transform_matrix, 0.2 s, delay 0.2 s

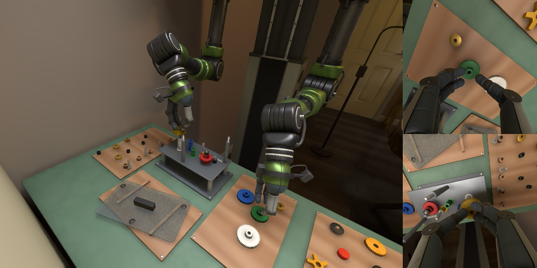R 466 -91 156, 1 -2 -100, -11 -99 2, 5, tips 0 -12 144, 12 9 146, -12 12 146. L 485 230 48, -1 0 -100, 87 49 -1, 18, tips 0 18 145, 12 -16 146, -12 -16 146. Base. Camera 853 271 459, -69 -49 -53, -61 79 6
right matrix: 0.994 -0.109 0.005 0.466 -0.109 -0.994 -0.021 -0.091 0.007 0.020 -1.000 0.156; gripper: 0.005; thumb: 0.000 -0.012 0.144; index: 0.012 0.009 0.146; middle: -0.012 0.012 0.146
left matrix: -0.490 0.872 -0.009 0.485 0.872 0.490 -0.003 0.230 0.002 -0.009 -1.000 0.048; gripper: 0.018; thumb: 0.000 0.018 0.145; index: 0.012 -0.016 0.146; middle: -0.012 -0.016 0.146
base: 0.000 0.000 0.000

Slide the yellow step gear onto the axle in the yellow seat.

right matrix: 0.971 0.237 0.001 0.450 0.237 -0.971 -0.018 -0.014 -0.003 0.017 -1.000 0.163; gripper: 0.000; thumb: 0.000 0.001 0.139; index: 0.012 0.000 0.142; middle: -0.012 0.000 0.141
left index: 0.012 -0.017 0.146; middle: -0.012 -0.017 0.146
